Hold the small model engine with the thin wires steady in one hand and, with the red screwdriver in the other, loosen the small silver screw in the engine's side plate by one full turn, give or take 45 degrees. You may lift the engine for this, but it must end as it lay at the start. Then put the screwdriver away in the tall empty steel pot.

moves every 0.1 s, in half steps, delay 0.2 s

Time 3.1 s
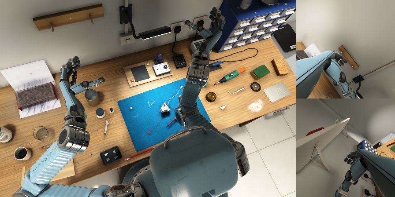C568 R563666401445498583583509555108t516523626i525655627m507655627r489656622l472656603e562738326 L461672342568509573572477435108t516477626i525345627m507345627r489344622l472344603e419709243

hold
R500504500e522504511 L500504500
R499518502e554514525 L499518502e482460457
R501534503e548528525 L497532501e474374396
R502542501e518540514 L498540499e496330383
R501544498e502546507 L501546496e520364422
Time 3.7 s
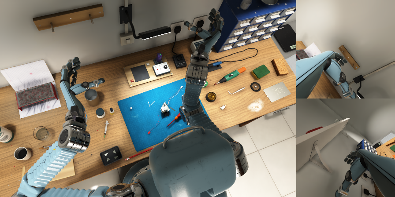C568 R562669401445498584583509555108t516523626i525655627m507655627r489656622l472656603e567739329 L460675342568509573573477435108t516477626i525345627m507345627r489344622l472344603e418706239

R500544500e497544507 L504546500e523434464
R502538501e495538513 L506538502e514486486
R501522498e496526516 L503524499e508508495
R501506496e496510511 L501508496e503506497
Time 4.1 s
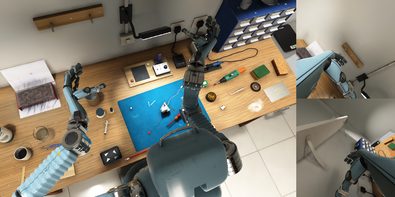C568 R562679401445498583583509555108t516523626i525655627m507655627r489656622l472656603e570749331 L460685342568509573573477435108t516477626i525345627m507345627r489344622l472344603e419680221

R501498496 L501498496
hold
hold
hold
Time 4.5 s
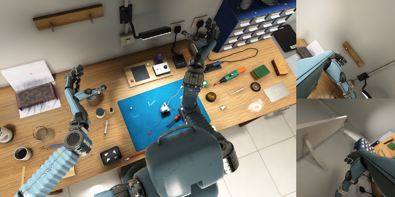C568 R563680400445498584583509555108t516523626i525655627m507655627r489656622l472656603e569752333 L461686342568509573572477435108t516477626i525345627m507345627r489344622l472344603e420681220

hold
Rr500499500
Rr499485504l500493505
Rr499436494l503458517
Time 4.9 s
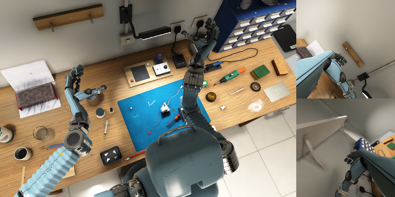C568 R563680401445498583583509555108t516523626i525655627m507655627r489656622l472656603e569752333 L461687342568509573572477435108t516477626i525345627m507345627r489344622l472344603e420681220

Ri501500500r501414465l508419500
Rr502432451l508416461
Rr502470461l505449448
Rl501485462
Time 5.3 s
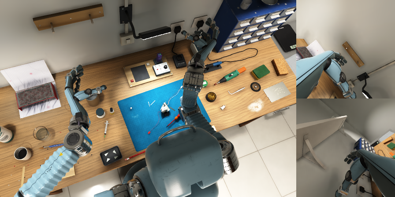C568 R563681401445498583583509555108t516523626i525655627m507655627r489579605l477592615e569752333 L461687342568509573572477435108t516477626i525345627m507345627r489344622l472344603e420681220

Rr501499496l501499488
Rr501499497
Rl501500497
Rr500499497l501500497
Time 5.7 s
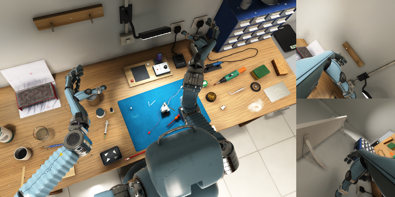C568 R563681401445498583583509555108t516523627i526655627m507655627r490564577l479560567e569752333 L461687342568509573573477435108t516477626i525345627m507345627r489344622l472344603e420681220

Rr500499497 Lr500501500
Rr500499497l501501498 Lr499515504l500506505
Rr500500498 Lr499564494l503542517
Rl500501499 Li501500500r501586465l508581500
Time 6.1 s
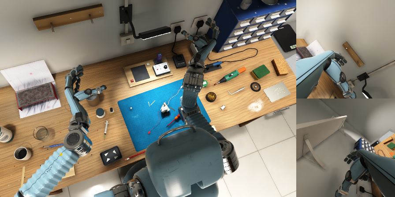C568 R563681401445498583583509555108t516523626i526655627m507655627r491563574l480560564e569752333 L461687342568509573573477435108t516477626i525345627m507345627r489345623l472344603e420681220

Lr502568451l508585461
Lr502530462l504551448
Lr501507484
Lr501501496l501500485
